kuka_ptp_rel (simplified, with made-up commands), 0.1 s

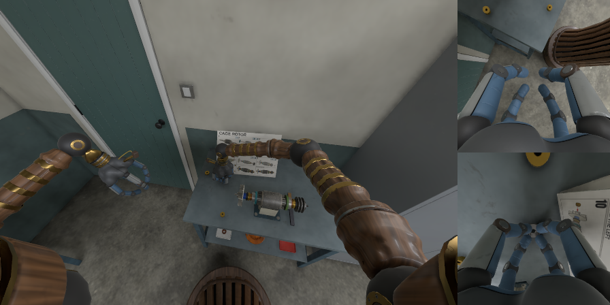R joints 11 73 -111 71 80 -65 135, 702 37 19, 0 0 -100, 34 -94 0, 18, tips 0 -19 176, 21 0 177, 0 18 176, -20 -1 177. L joints 92 70 -89 120 96 -89 90, 493 400 286, 0 -43 -90, -48 -79 37, 37, tips 0 29 179, 29 0 179, 0 -28 179, -29 0 179. Torso joints 471. Base. Head 0 46. Camera 117 4 896, 69 0 -72, 0 -100 0

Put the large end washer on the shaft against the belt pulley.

R: PTP_REL {A1 0.20, A2 0.23, A3 0.13, A4 0.49, A5 -0.02, A6 -0.25, A7 0.20}
R: GRIP(2.8)
R: SET_thumb({thumb_x 0.0, thumb_y 1.2, thumb_z -1.0})
R: SET_index({index_x -1.1, index_y 0.0, index_z -1.7})
R: SET_middle({middle_x 0.0, middle_y -1.1, middle_z -1.7})
R: SET_ring({ring_x 1.2, ring_y 0.0, ring_z -0.7})
L: PTP_REL {A1 0.03, A2 0.00, A3 0.00, A4 0.05, A5 0.00, A6 0.00, A7 0.01}
L: GRIP(37.5)
